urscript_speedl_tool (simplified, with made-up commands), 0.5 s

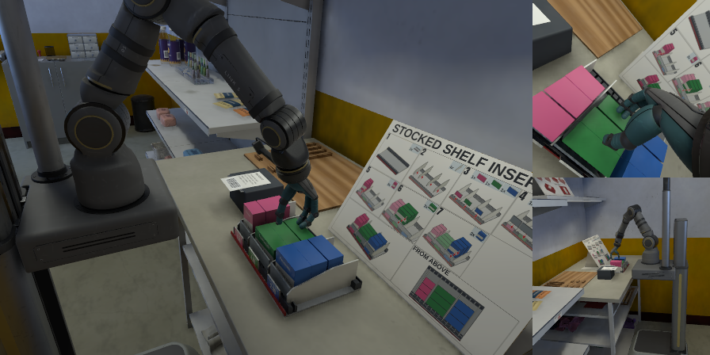R 62 402 619, -31 94 -12, 85 33 41, 41, tips 13 13 105, 18 67 105, 3 66 105. Base. Camera 495, 1 44 90, 100 -3 0

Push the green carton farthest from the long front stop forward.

speedl(in_tool([-0.002, 0.001, -0.003, -0.10, 0.54, -0.03]), a=5)
rq_move(127)
set_thumb([0.000, 0.000, 0.000])
set_index([0.001, -0.002, 0.000])
set_middle([0.000, 0.000, 0.000])
set_base([0.000, 0.000, 0.000])
